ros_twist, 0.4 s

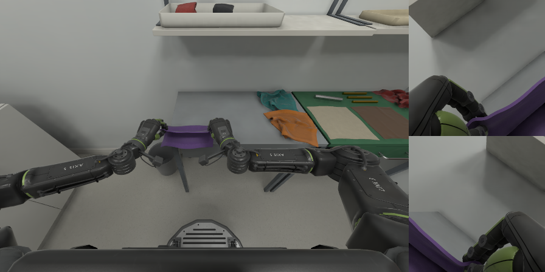R 506 -30 842, 65 19 -74, 71 20 68, 0, tips 16 37 126, 24 48 125, 5 50 127, -10 43 56, -22 42 51. L 505 179 837, 65 -19 -74, -71 20 -68, 0, tips 16 -41 123, 23 -55 125, 6 -54 124, -10 -43 56, -22 -42 51. Base. Head 0 50. Camera 99 1 1280, 64 0 -77, 0 -100 0

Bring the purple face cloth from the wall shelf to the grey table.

right_twist: {linear: {x: -0.042, y: 0.000, z: -0.055}, angular: {x: 0.08, y: -0.22, z: 0.00}}
right_gripper: {position: 0.000}
right_thumb: {thumb_x: 0.000, thumb_y: 0.000, thumb_z: 0.000}
right_index: {index_x: 0.000, index_y: 0.000, index_z: 0.000}
right_middle: {middle_x: 0.000, middle_y: 0.000, middle_z: 0.000}
right_ring: {ring_x: 0.000, ring_y: 0.000, ring_z: 0.000}
right_little: {little_x: 0.000, little_y: 0.000, little_z: 0.000}
left_twist: {linear: {x: -0.039, y: 0.001, z: -0.054}, angular: {x: -0.06, y: -0.22, z: 0.00}}
left_gripper: {position: 0.000}
left_thumb: {thumb_x: 0.000, thumb_y: 0.000, thumb_z: 0.000}
left_index: {index_x: 0.000, index_y: 0.000, index_z: 0.000}
left_middle: {middle_x: 0.000, middle_y: 0.000, middle_z: 0.000}
left_ring: {ring_x: 0.000, ring_y: 0.000, ring_z: 0.000}
left_little: {little_x: 0.000, little_y: 0.000, little_z: 0.000}
cmd_vel: {linear: {x: 0.000, y: 0.000}, angular: {z: 0.000}}
head: {pan: 0.00, tilt: 0.00}
